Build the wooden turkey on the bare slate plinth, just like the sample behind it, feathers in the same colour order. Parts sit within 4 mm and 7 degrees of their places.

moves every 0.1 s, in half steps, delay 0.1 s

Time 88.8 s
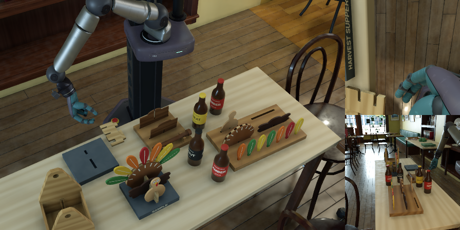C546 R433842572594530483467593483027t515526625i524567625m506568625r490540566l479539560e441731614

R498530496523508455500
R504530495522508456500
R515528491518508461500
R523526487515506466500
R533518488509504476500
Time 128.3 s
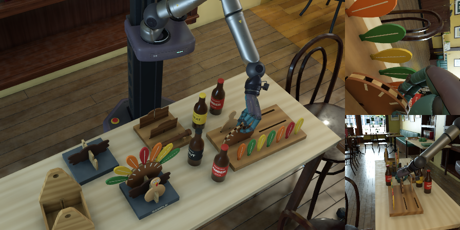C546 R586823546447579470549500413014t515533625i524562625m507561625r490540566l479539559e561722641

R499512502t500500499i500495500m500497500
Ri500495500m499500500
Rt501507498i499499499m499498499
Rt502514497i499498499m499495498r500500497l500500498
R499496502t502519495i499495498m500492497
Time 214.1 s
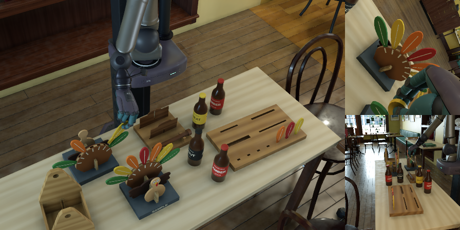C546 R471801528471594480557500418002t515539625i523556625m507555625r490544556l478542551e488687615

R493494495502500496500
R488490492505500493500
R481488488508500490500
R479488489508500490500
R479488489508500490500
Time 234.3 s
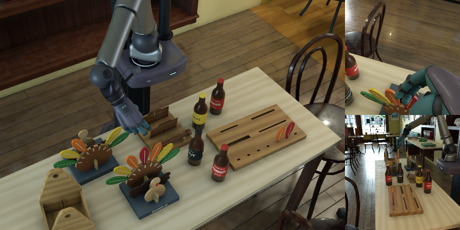C546 R495776507532590529548511413021t515529625i524565626m506564625r490540566l479539559e481693593

R650504548500502506500
R648506547500500506500
R648510547500500506500
R646512549500500506500
R647514550500502506500
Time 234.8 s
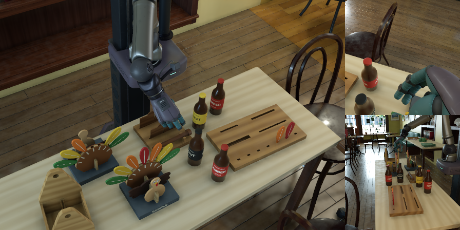C546 R524778515528591530547514413021t515529625i524565626m506564625r490540566l479539559e487690602

R647516550498502507500
R647518550498502507500
R646520549498500507500
R646522549497500506500
R646524549495500507500
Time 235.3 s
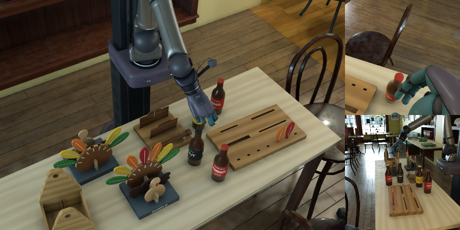C546 R553782525524593529546515412021t515529625i524565626m506564625r490540566l479539559e493689604

R646526549493498507500
R645526550490498507500
R645528550487496504500
R645530550484496503500
R643534549484496503500
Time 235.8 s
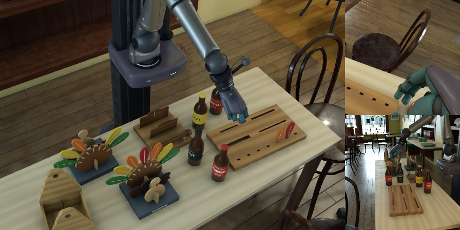C546 R582788534519595523546512412021t515529625i524565626m506564625r490540566l479539559e505692601

R643538549483496505500
R642542547483496505500
R642546547484496503500
R638552545486498502500
R632558542487498501500
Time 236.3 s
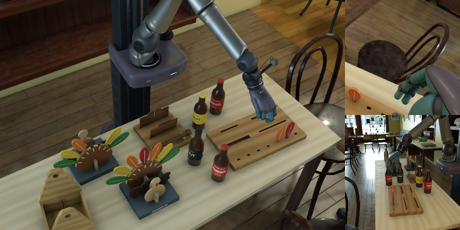C546 R610797542516598514548505413021t515529625i524565626m506564625r490540566l479539559e526699604

R616566536490498501500
R592572527492498500500
R561568517
R535558509
R515536505
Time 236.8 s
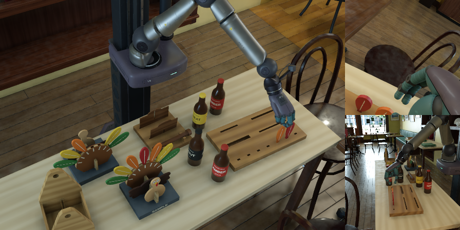C546 R628810547515598509549500413021t515529625i524565626m506564625r490540566l479539559e544710608

hold
R500506503
hold
hold
hold
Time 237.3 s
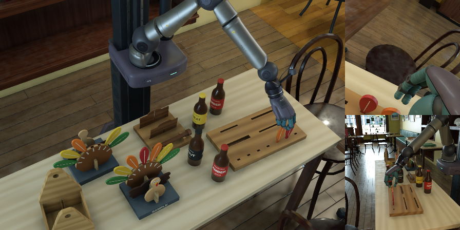C546 R628813547515598509549500413021t515529625i524565626m506564625r490540566l479539559e545712608

hold
hold
R496498498
R493498498
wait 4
R499514501
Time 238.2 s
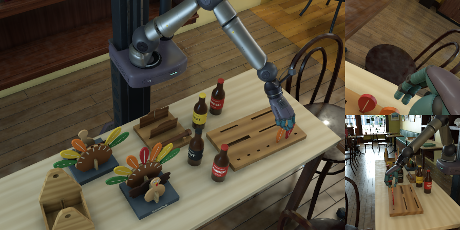C546 R628813547515598509549500413021t515529625i524565626m506564625r490540566l479539559e545711608

R499534501t500506500i500493500m500495500
R499552501
R499560501t500506500i500493500m500495500
R497554500t500506500i500493500m500495500
R496544501t500505500i500493500m500495500
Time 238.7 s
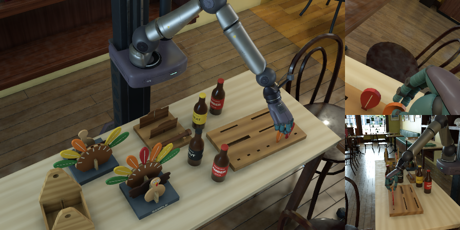C546 R628822547515598509549500413006t515536625i524556626m506558626r490540566l479539559e549716607

R496528501t500506500m500494500
Rt500504498i499496498m500499499
Rt501509497i498494498m500498498r500500499
Rt502514495i498493497m499496497r500500497l500500498
Rt502515495i498492497m499494498l501500497
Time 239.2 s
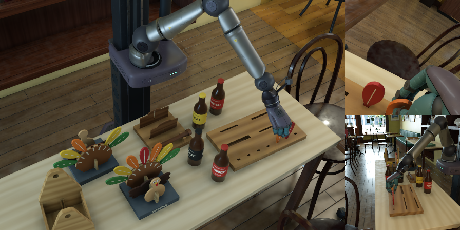C546 R628825547515598509549500413002t515538625i524553626m506556625r490540565l479539559e551718607

R497498500r500500497
R497484500r500500497l501501497
R497470500m500495497r500500497
R499460501
R499460501r500500497l500500498
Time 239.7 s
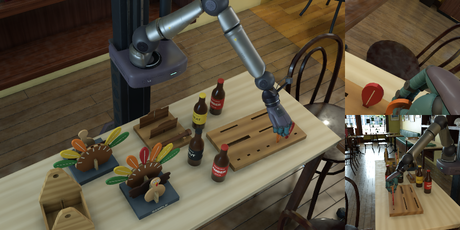C546 R628822547515598509549500413002t515538625i525553626m506555625r490540560l479540554e549716607

R499472501
R497484500
Rr499501498l500501498
hold
hold
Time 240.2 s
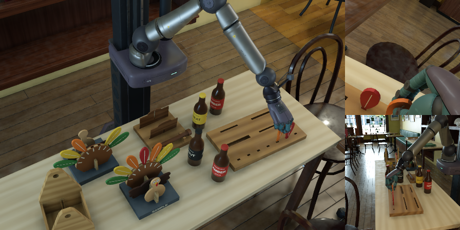C546 R628819547515598509549500413002t515538625i525553626m506556625r490541557l479541551e548714607

Rr500502499l500501499
R497494500
R492472500
R480446496
R457416491503500500500
R431398484508500500500
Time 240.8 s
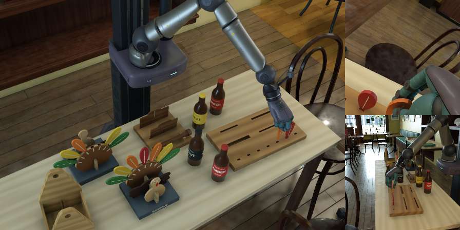C546 R626813546515598509549500413002t515538625i525553626m506556625r490543556l478541551e544710607

R409390477513498499500
R394392472516498499500
R386400468517496501500
R380406468517492501500
R374414468516490499500
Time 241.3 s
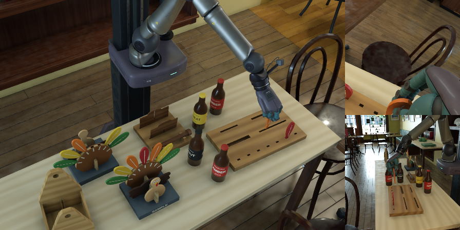C546 R606793541515597518550509414002t515538625i525553626m506556625r490543556l478541551e521697601

R369418468513490499500
R366426467508490500500
R364432469504490502500
R361438469499490501500t503514495i497492497
R359442468494490503500
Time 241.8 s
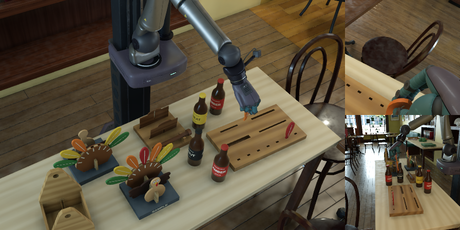C546 R580779535513596524556513418002t515538625i524553626m506556625r490543556l478541551e501691603

R354448470490490504500
R353454471487492506500
R353462474485492508500
R351466472484494506500
R350472474484494506500
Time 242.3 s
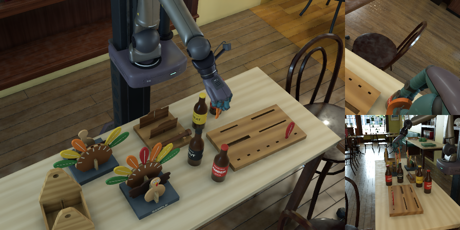C546 R552770528509598517560508420001t515538625i523553626m506555625r490543556l478541551e490688614

R348478475484494506500
R348484478484494506500
R347490479484494506500
R347496482483496508500
R345502483482500510500
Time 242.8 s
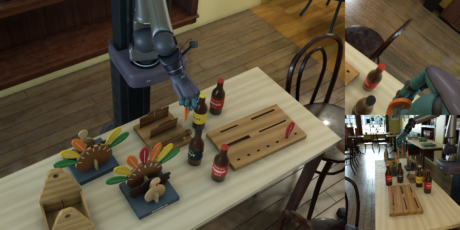C546 R522767523505600506563502422001t515538625i523553626m506555625r490543556l478541551e487687622

R346508485481504512500
R348516489482508513500
R349522491481512515500
R350530495482516516500
R353540495483518518500
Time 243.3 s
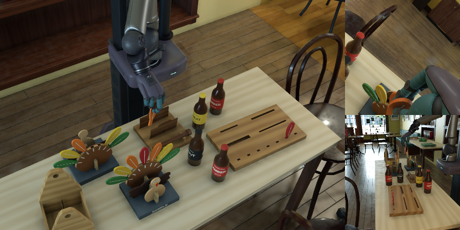C546 R492770520496600493558497419001t515538625i523553626m506555625r490543556l478541551e486687625

R356550498486520518500
R360560500491518517500
R365568500492516515500
R384576500495514512500
R404578498
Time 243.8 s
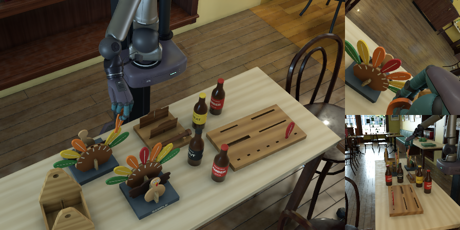C546 R465782519485598488549496413001t515538625i523553626m506555625r490543556l478541551e486687618

R432572496498506504500
R455558495
R476538497
hold
hold
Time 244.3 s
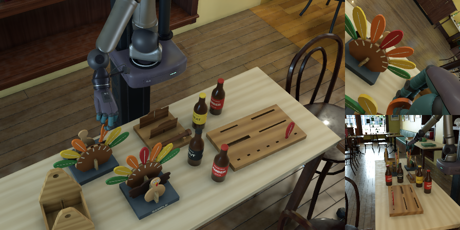C546 R456793518483598487547497412001t515538625i523553626m506555625r490543556l478541551e484688607

Rt503514495m499496499
R500500500
hold
hold
R497498500497498500500
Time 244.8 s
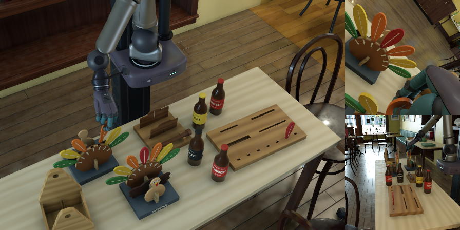C546 R456793518483598487547497412002t515539624i523554626m506556626r490543556l478541551e484688607

R496500498496498498500
R496500498494496497500
R496502498
R496504498i499491497m500495497
R494506497499498499500
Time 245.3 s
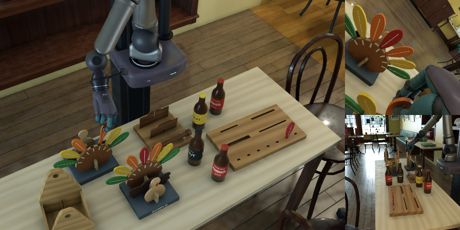C546 R455793517485598485548494413002t515539624i524554626m506556626r490543556l478541551e483689606

R496506496
R496506496
R497506497
R496508498
R496512498
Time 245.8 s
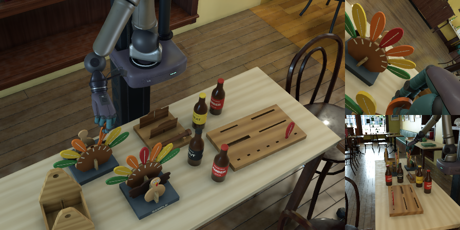C546 R455794516485598484549493413001t515538624i525553626m506556625r490543556l478541551e482689604

R493518498
R492526497
R489530497
R492524497
hold
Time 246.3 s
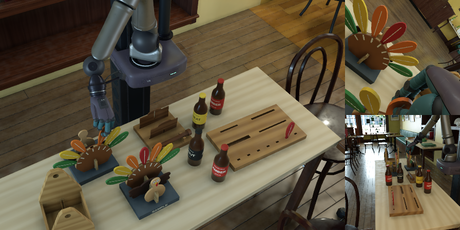C546 R453799516485598484549493413001t515538624i525553626m506556625r490543556l478541551e480690600

hold
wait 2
R499500501t502510496i498493497m500496498
Rt501504499i499498499m500499499
R500498500t500499500i500501500m500501500
R501494501t500497500i500504500m500503500
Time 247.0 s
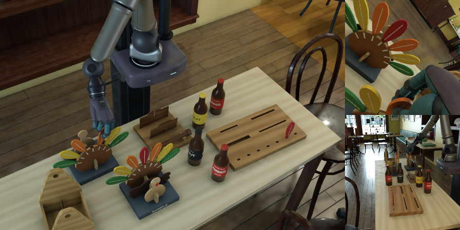C546 R453800515485598484549493413003t515537625i525554626m506557625r490543556l478541551e480691599

R508478506t500495500i500505500m500505500
R518458511t500491500i499513499m500509500r500500503l500500503
R536440516t500494500i499509499m500505500r500499504l500499503
R557432516500498500500i499505500r500498507l501498506
R587434516501494501500l500499503
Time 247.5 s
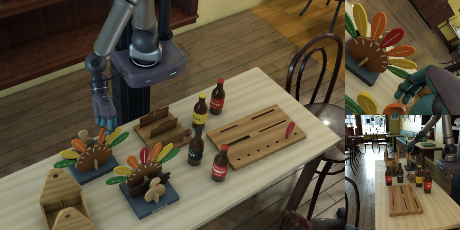C546 R458792517485598484549493413021t515529624i524565625m506564625r490541561l478540554e483688607

R614444516504488504500i500499500r500501503
R632454518505482506500r500500502l500500502
R642464520508476509500r500500502
R648472521509472510500r500499502
R649478522511470512500l500500501
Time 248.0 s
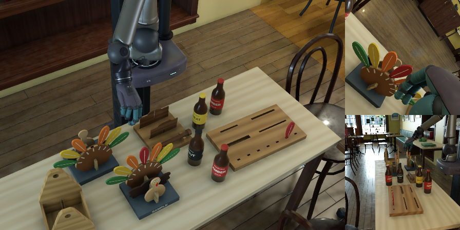C546 R482783521482597486559499420021t515529624i524564625m506564625r490541565l478540558e486687622

R649482522512468513500l501500501
R650486523514468512500
R650490523512472511500
R649494525512476511500l500499501
R650498526510484508500
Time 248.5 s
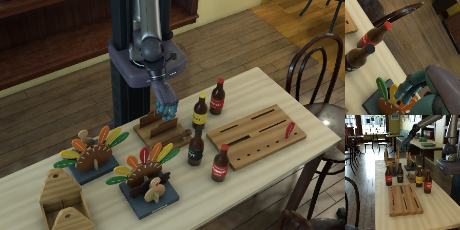C546 R512781525476597490574511434021t515529624i524564625m506564625r490540566l479539559e486687623

R649502528508490506500
R649504528
R649506528506498503500
R649510530
R649512530504500502500
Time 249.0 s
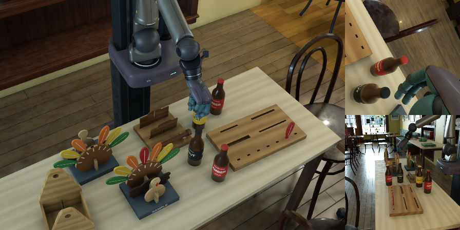C546 R541781530473596493576517438021t515529624i524564625m506564625r490540566l479539560e490687615

R647514532504502502500
R646516530504502502500
R647518532504502502500
R647522532503502500500
R646524533501506499500
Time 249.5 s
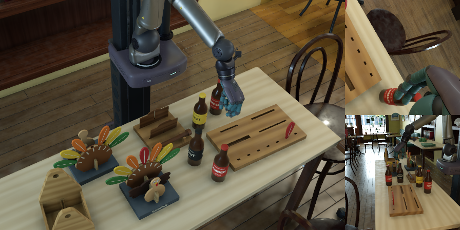C546 R570785536471596497575520438021t515529624i524564625m506564625r490540566l479539560e502690605

R643526533499510499500
R641528534496516496500
R640532536493520493500
R640536536489526491500
R638538537486528488500
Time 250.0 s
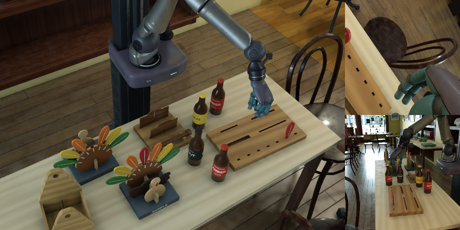C546 R598791542473596497569517430021t515529624i524564625m506564625r490540566l479539560e521697600

R637542538484530488500
R635546540482530486500
R632552540484528488500
R628558538485524489500
R614562534489520491500
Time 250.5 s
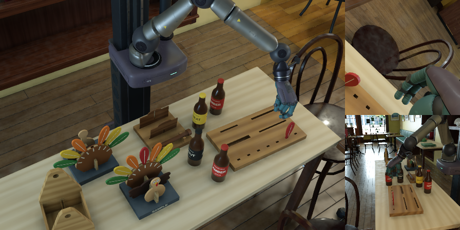C546 R626801549479598492555505416021t515529624i524564625m506564625r490540566l479539560e544711605

R593564529490514492500
R565560522
R539550513
R518534508
hold
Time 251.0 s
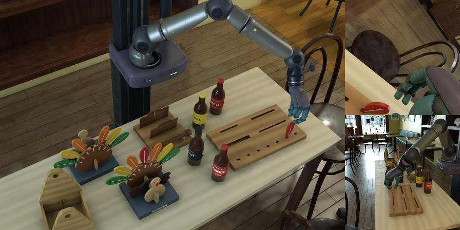C546 R639812553482598490549500413021t515529624i524564625m506564625r490540566l479539560e556723608

hold
hold
hold
R497516500
R497534500t500505500i500495500m500496500
R497552500
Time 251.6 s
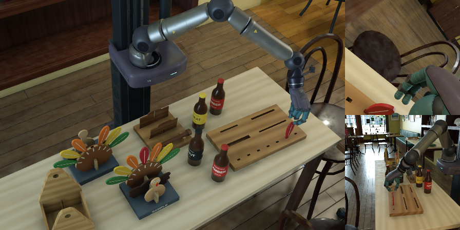C546 R639814553482598489549500413020t515529624i524564625m506564625r490540566l479539560e557725608

R497560500t500505500i500494500m500496500
R497554500t500505500i500494500m500496500
R497544500t500505500i500494500m500496500
R499526501t500505500i500494500m500496500
Rt500505500i500495500m500495500
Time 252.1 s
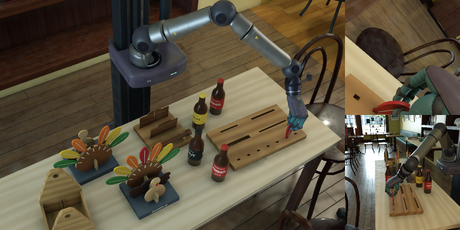C546 R640824553482598489549500413005t515537625i524555626m506557625r490540566l479539560e560730608

Rt500500499i499499499m500498500
Rt501506498i499496498m500499499
Rt502512496i498494498m500497498r500500497l501501498
Rt502516495i498493498m500496498
R496484501t502514495i498492497m500495497r500500497l501500497
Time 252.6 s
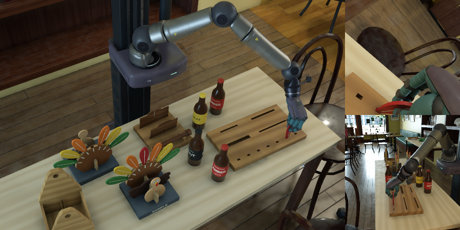C546 R640825553482598489549500413002t514538624i524554626m506556625r490540564l479539558e560730608

R497470500t502514495m499494497r500500497l500500497
R497460500r500500497
R497460500r500500497l500500498
R496472501r500500497l500501498
hold
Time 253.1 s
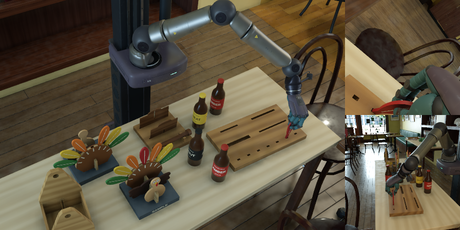C546 R639820553482598489549500413001t514538624i524553626m506556625r490540560l479539555e558727608

Rr500501498l500501498
hold
hold
R496472498r499501498l500501499
R488442495
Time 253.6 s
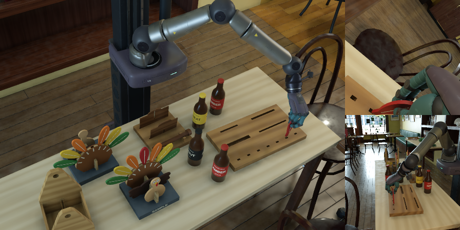C546 R639819553482598489549500413001t514538624i524553626m506556625r490541557l478541552e558726608

R470410484503500500500
R446392473504498502500
R423390459
R405396454507496502500
R391408448507496502500
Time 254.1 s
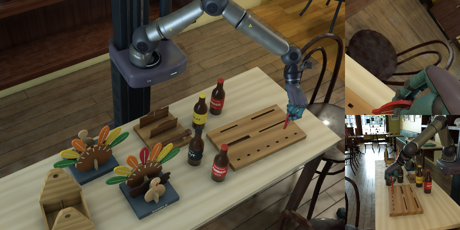C546 R629800548481598491550502414001t514538624i524553626m506556625r490542556l478542551e547713606

R383416444508494503500
R376426442508494503500
R371432441510494505500
R367440442508494503500
R366444443507496505500
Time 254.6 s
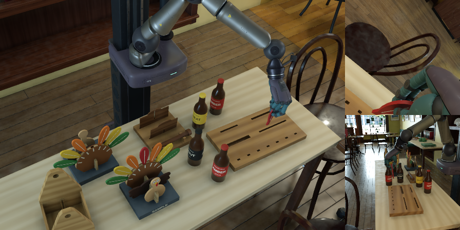C546 R606786537480598496554508416001t514538624i524553626m506556625r490542556l478542551e527700602

R363448443506496503500
R363452446504496504500
R361456447
R358460450
R357462451
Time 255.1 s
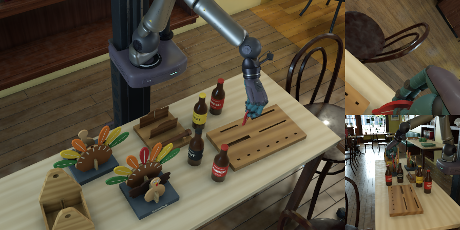C546 R579777526478597498555511418001t514538624i524553626m506556625r490542556l478542551e510693603

R355464453499502501500t503513496i498492497r500501500l500500499
R354466454497502500500
R352468455
R351470457
R352474458497500500500
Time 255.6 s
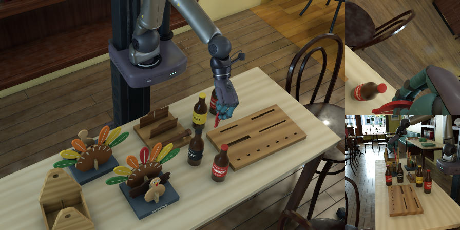C546 R551770516478597497555510417002t514538625i524553626m506556625r490543556l478542551e497689608

R352476461
R350478465496502501500
R349480467
R347482471
R347486474497502500500
